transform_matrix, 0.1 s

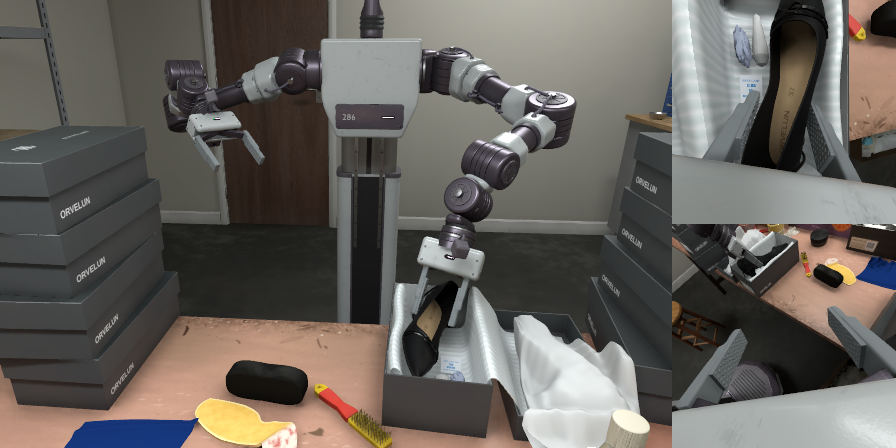R 404 -288 1061, 57 60 -56, 74 -67 2, 104. L 656 128 836, 43 -27 -86, -37 -92 11, 57. Camera 1405 10 1298, -93 -7 -35, -8 100 0
right matrix: 0.368 0.738 0.566 0.404 0.426 -0.674 0.603 -0.288 0.827 0.020 -0.562 1.061; gripper: 0.104
left matrix: 0.825 -0.367 0.430 0.656 -0.269 -0.924 -0.271 0.128 0.497 0.108 -0.861 0.836; gripper: 0.057

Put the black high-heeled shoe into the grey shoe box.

right matrix: 0.367 0.738 0.566 0.403 0.427 -0.674 0.603 -0.288 0.827 0.021 -0.562 1.061
left matrix: 0.823 -0.370 0.431 0.655 -0.271 -0.923 -0.274 0.124 0.499 0.109 -0.860 0.822; gripper: 0.049
